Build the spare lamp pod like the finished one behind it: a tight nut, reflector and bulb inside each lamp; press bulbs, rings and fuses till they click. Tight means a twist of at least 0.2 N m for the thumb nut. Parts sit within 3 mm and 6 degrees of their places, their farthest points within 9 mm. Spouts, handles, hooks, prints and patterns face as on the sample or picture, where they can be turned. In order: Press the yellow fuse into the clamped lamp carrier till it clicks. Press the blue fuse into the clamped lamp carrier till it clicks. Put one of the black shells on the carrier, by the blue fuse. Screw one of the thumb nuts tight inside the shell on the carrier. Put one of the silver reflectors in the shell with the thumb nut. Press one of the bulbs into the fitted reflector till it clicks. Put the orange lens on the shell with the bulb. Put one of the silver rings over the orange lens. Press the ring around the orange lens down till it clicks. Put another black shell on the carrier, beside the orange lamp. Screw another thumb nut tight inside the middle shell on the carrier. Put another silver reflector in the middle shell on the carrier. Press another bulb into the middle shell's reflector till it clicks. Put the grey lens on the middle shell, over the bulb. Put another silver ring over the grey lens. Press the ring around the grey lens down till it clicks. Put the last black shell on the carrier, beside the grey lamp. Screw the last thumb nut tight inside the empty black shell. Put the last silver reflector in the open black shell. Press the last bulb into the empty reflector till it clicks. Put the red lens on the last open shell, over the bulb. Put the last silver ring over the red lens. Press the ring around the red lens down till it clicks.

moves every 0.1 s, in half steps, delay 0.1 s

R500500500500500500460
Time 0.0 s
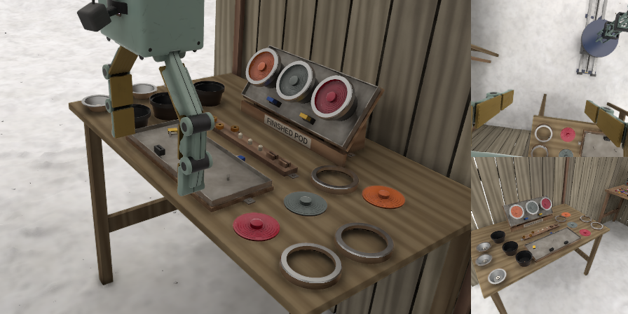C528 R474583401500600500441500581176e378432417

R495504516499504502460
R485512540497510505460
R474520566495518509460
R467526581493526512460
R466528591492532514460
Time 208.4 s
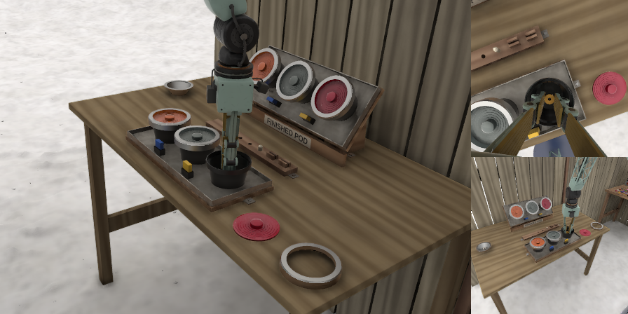C528 R501655535500600500512500401025e447467516

R500512500
R500512500
R500510500
R500508500
R500502500
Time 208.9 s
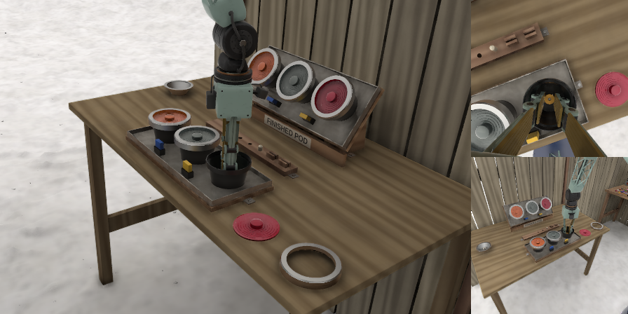C528 R501658535500600500512500401025e448469517

hold
hold
R500502500500534500500
R500502500500570500500
R500502500500582500500
R500502500500582500500
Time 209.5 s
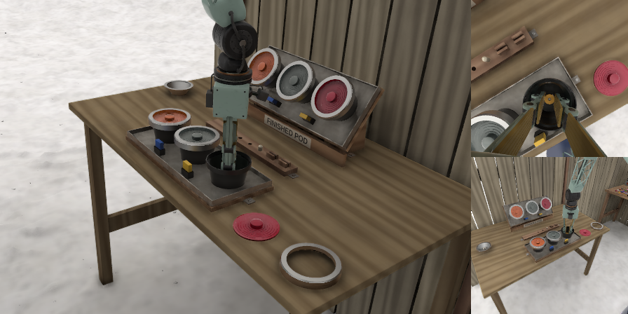C528 R501658535500600500479500402025e448469517

R500502500500580500500
R500502500500580500500
R500502500500582500500
R500502500500582500500
R500502500500580500500
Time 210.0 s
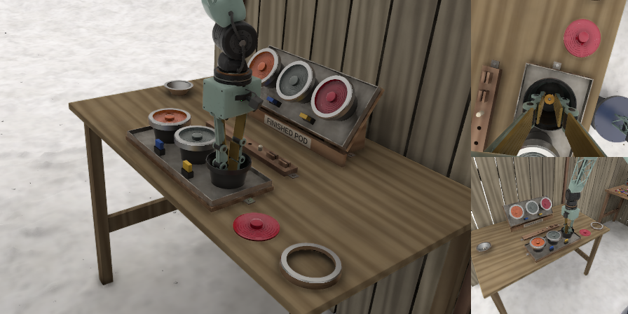C528 R501658535500600500416500446025e448469517

R500502500500580500500
R500502500500582500500
R500502500500582500500
R500502500500580500500
R500502500500580500500
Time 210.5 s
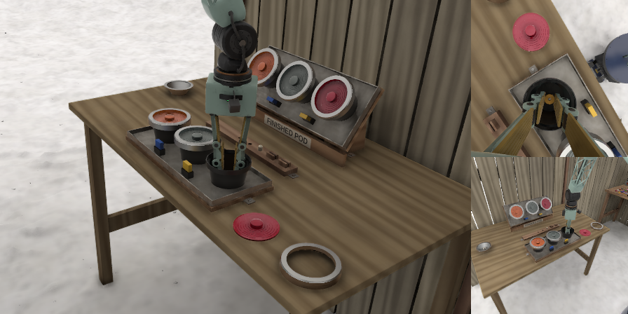C528 R501658535500600500402500521025e448469517

R500502500500580500500
R500502500500580500500
R500500500500580500500
R500500500500580500500
R500500500500582500500
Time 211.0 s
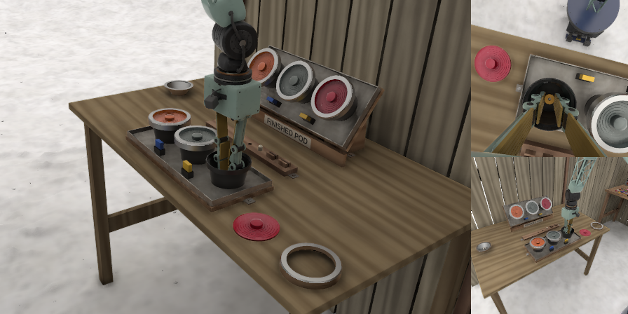C528 R501658535500600500445500584025e448469517

R500500500500582500500
R500500500500580500500
R500500500500578500500
R500500500500580500500
R500500500500582500500
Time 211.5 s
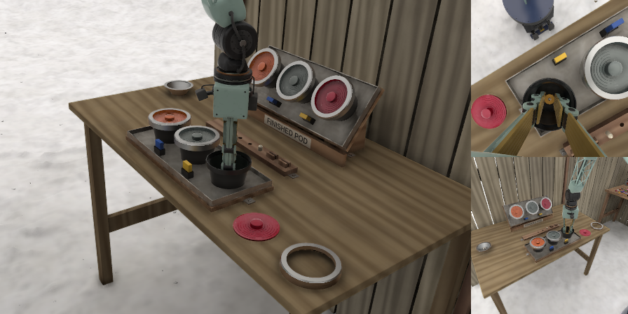C528 R501658535500600500520500598025e448469517

R500500500500580500500
R500500500500580500500
R500500500500580500500
R500500500500580500500
R500500500500580500500
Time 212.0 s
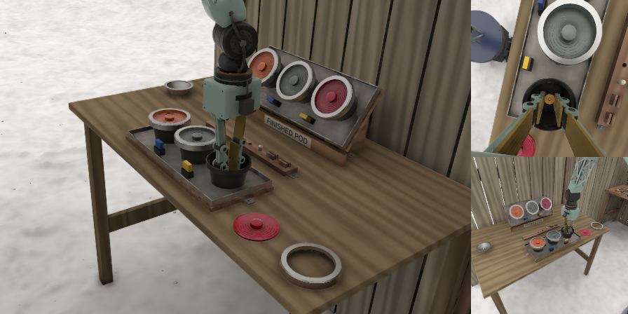C528 R501658535500600500583500556025e448469517

R500500500500582500500
R500500500500580500500
R500500500500580500500
R500500500500580500500
R500500500500582500500
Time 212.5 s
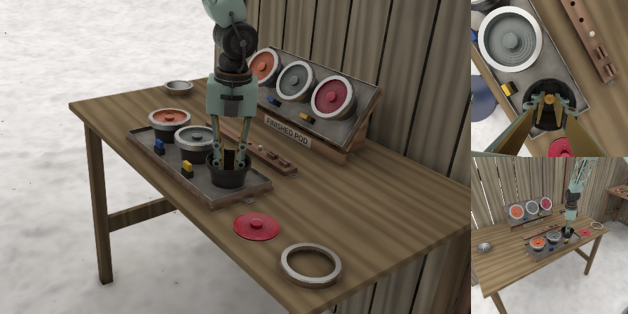C528 R501658535500600500598500481025e448469517

R500500500501582498500
R500500500500580500500
R500500500500580500500
R500500500500564500510
R500500500500530500507
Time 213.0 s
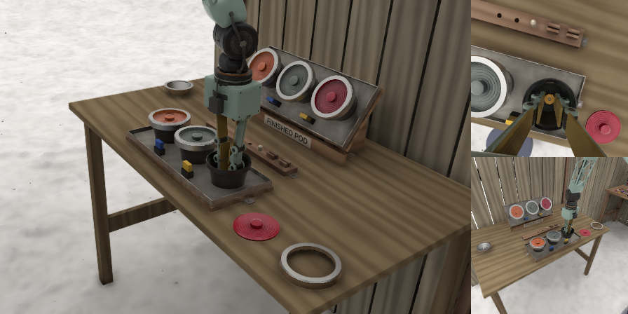C528 R501658535500600500558500418025e448469517

R500500500500506500500
hold
hold
hold
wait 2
R500500500500466500500
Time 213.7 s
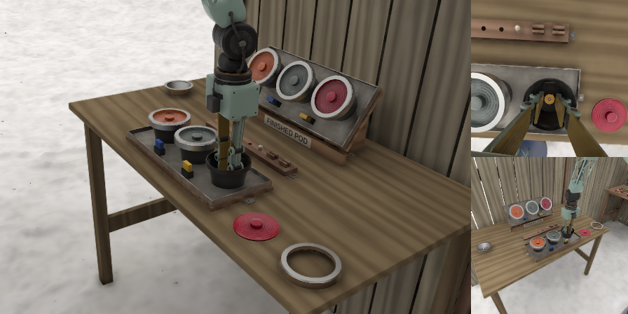C528 R501658535500600500552500414032e448469517

R500500500500430500500
R500500500500418500500
R500500500500420500500
R500500500500420500500
R500500500500420500500
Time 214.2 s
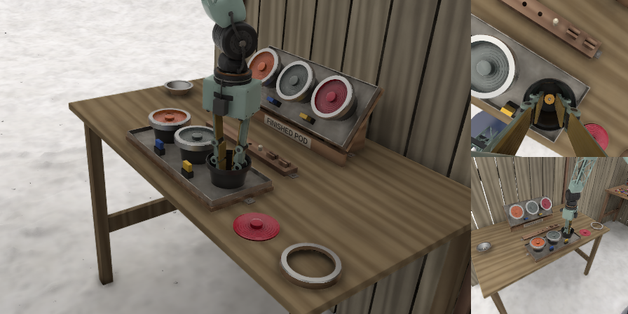C528 R501658535500600500593500463032e448469517

R500500500500420500500
R500500500500420500500
R500500500500418500500
R500500500500418500500
R500500500500420500500
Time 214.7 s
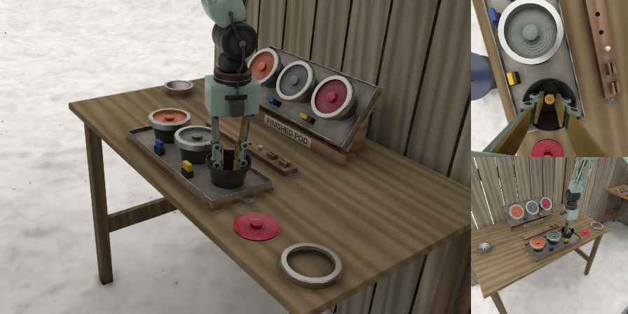C528 R501658535500600500592500540032e448469517

R500500500500420500500
R500500500500420500500
R500500500500420500500
R500500500500420500500
R500500500500420500500
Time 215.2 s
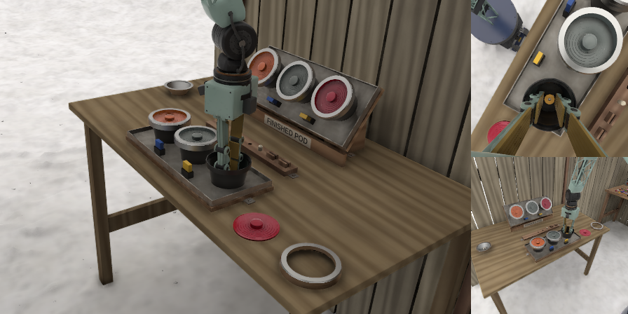C528 R501658535500600500537500593032e448469517

R500500500500420500500
R500500500500418500500
R500500500500420500500
R500500500500420500500
R500500500500420500500
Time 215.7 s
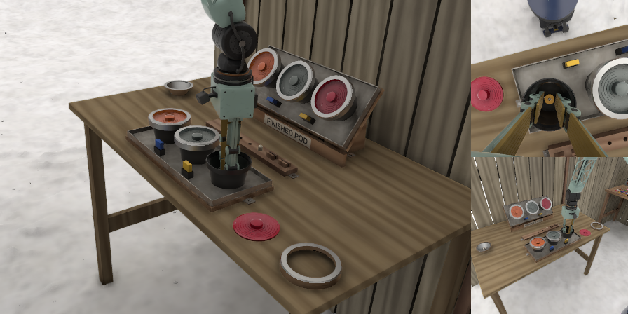C528 R501658535500600500461500592032e448469517

R500500500500420500500
R500500500500418500500
R500500500500418500500
R500500500500420500500
R500500500500420500500
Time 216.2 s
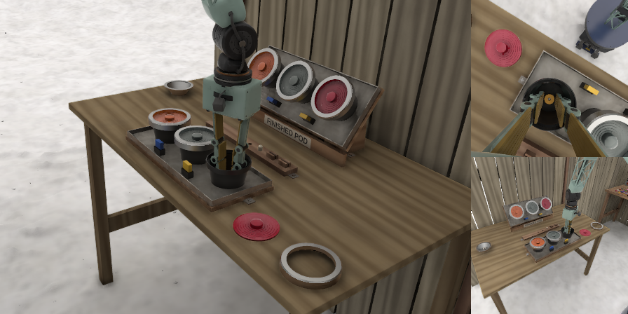C528 R501658535500600500407500538032e448469517

R500500500500420500500
R500500500500420500500
R500500500500420500500
R500500500500420500500
R500500500500420500500
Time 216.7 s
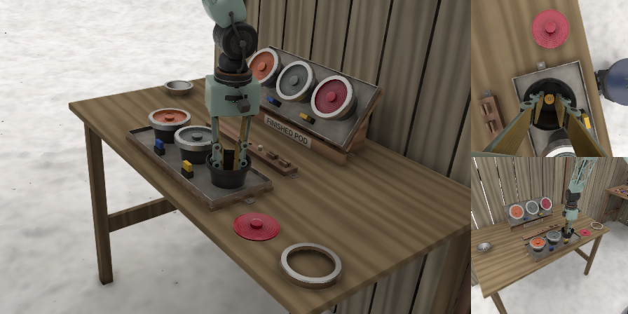C528 R501658535500600500407500462032e448469517

R500500500500418500500
R500500500500420500500
R500500500500420500500
R500500500500420500500
R500500500500420500500
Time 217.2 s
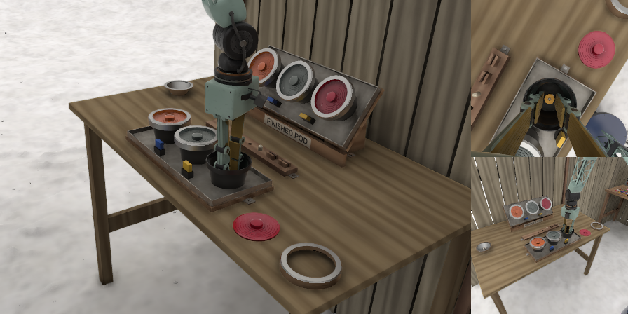C528 R501658535500600500461500408032e448469517

R500500500500442500500
R500500500500474500500
hold
R500500500500500500490
hold
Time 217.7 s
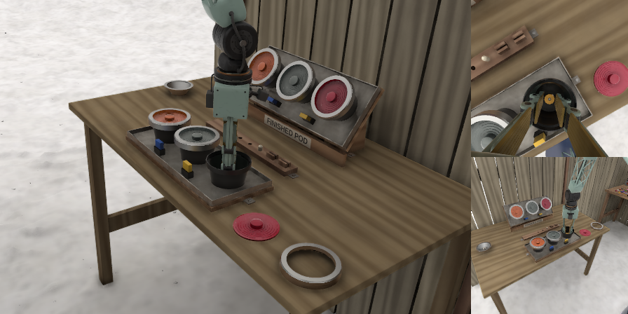C528 R501658535500600500495500400032e448469517

hold
hold
hold
R500500500501502498494
hold
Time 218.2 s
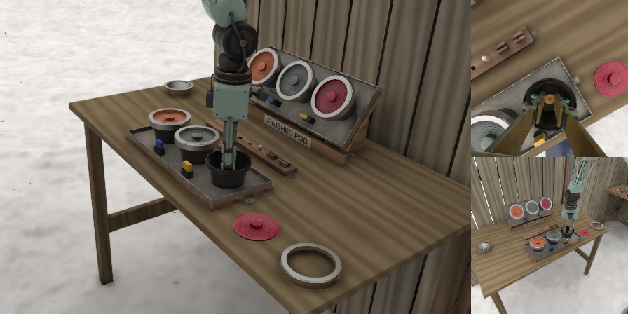C528 R501658535500600500495500400025e448469517

R500500500500522500500
R500500500501554503500
R500500500500574500500
R500500500500580500500
R500500500500582500500
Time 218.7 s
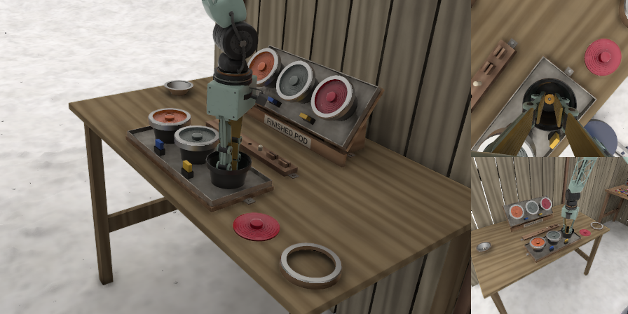C528 R501658535500600500447500415025e448469517

R500500500500582500500
R500500500500580500500
R500500500500580500500
R500500500502580501500
R500500500500580500500
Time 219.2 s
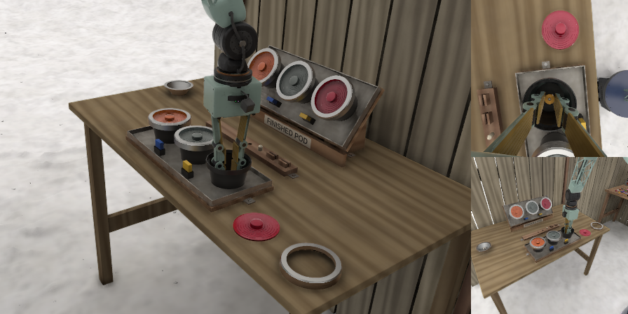C528 R501658535500600501403500478025e449469516

R500500500498580499500
R500500500500582500500
R500500500502582501500
R500500500500580500500
R500500500498580499500
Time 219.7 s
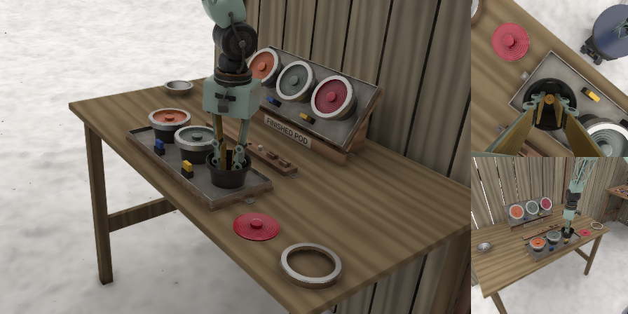C528 R501658535500600500415500553025e448469517

R500500500500582500500
R500500500503582499500
R500500500500580500500
R500500500500580500500
R500500500500580500500
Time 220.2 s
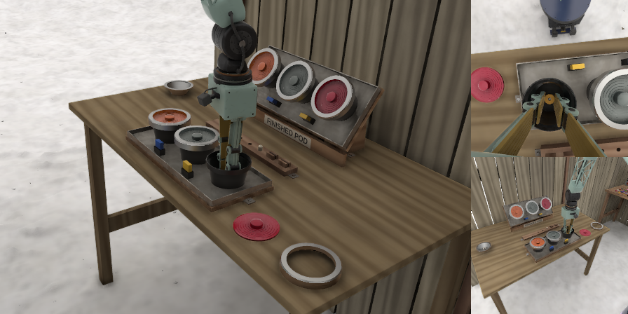C528 R501658535500600500477500597025e448469517

R500500500500580500500
R500500500500580500500
R500500500500582500500
R500500500500582500500
R500500500500580500500
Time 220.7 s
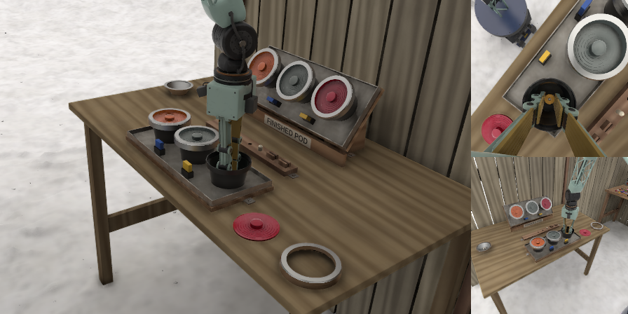C528 R501658535500600500553500585025e448469517

R500500500500580500500
R500500500500580500500
R500500500500580500500
R500500500500580500500
R500500500500582500500
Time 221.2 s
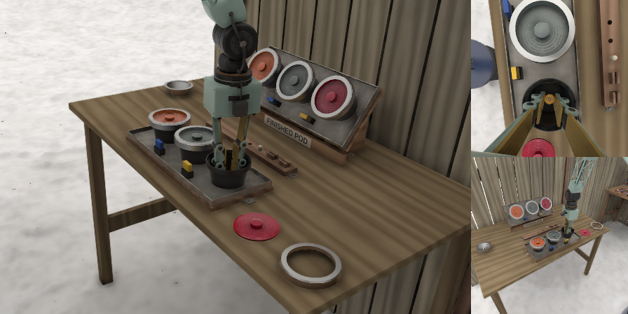C528 R501658535500600500597500524025e448469517

R500500500500582500500
R500500500500580500500
R500500500500580500500
R500500500500580500500
R500500500500580500500
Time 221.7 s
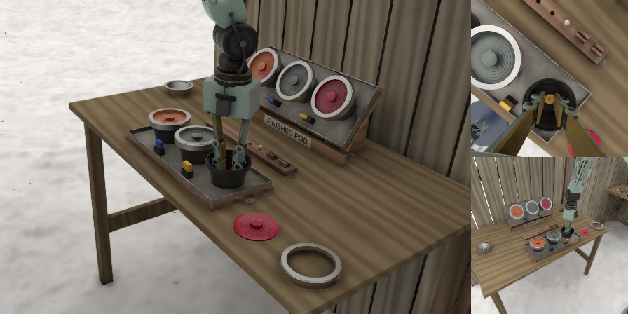C528 R501658535500600500586500449025e449469517

R500500500500582500500
R500500500500572500510
R500500500500538500507
R500500500500510500500
hold
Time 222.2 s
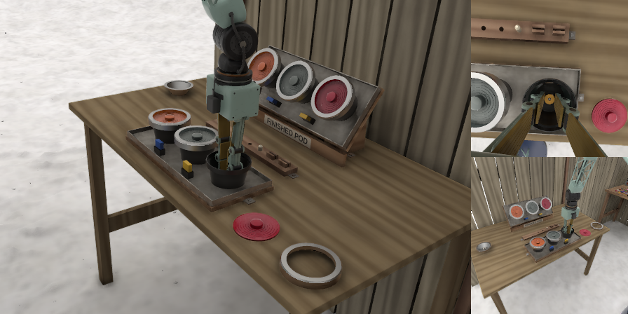C528 R501658535500600500551500414032e449469517

hold
hold
R500500500500466500500
R500500500500432500500
R500500500500422500500
R500500500500420500500
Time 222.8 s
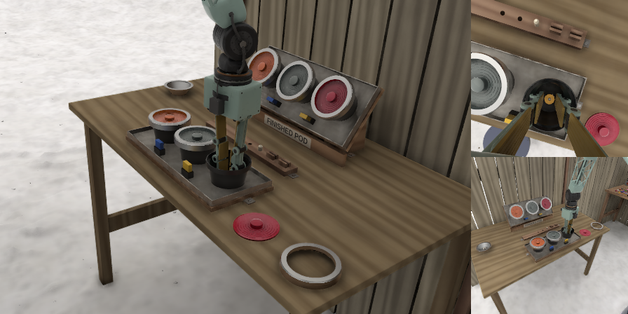C528 R501658535500600500581500442032e449469517

R500500500500420500500
R500500500500422500500
R500500500500422500500
R500500500500422500500
R500500500500422500500
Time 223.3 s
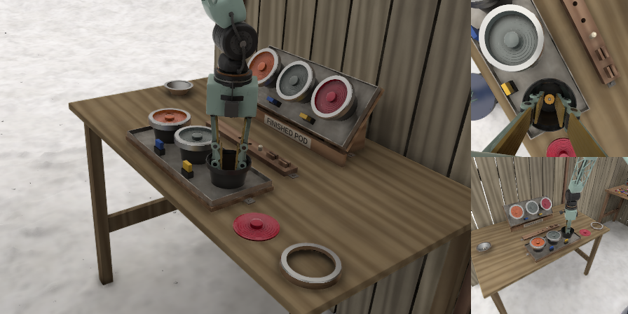C528 R501658535500600500599500514032e448469517

R500500500500420500500
R500500500500420500500
R500500500500422500500
R500500500500422500500
R500500500500422500500
